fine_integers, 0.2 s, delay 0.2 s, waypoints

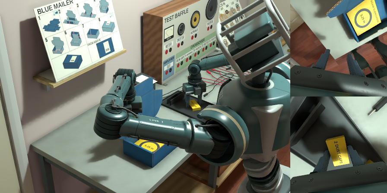R 497 -413 819, -1 0 -100, -56 -83 0, 52. L 435 177 1022, 0 1 -100, -72 -70 -1, 50. Base. Camera -376 1104 1858, 53 -68 -50, -79 -61 -1
49687,-41328,81852,30028,-9225,-192,5199,43470,17721,102176,-28859,12165,126,4965,0,0,0

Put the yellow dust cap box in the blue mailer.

49649,-41313,81823,30029,-9237,-198,4689,43468,17646,102160,-28867,12168,126,4965,0,16,-1
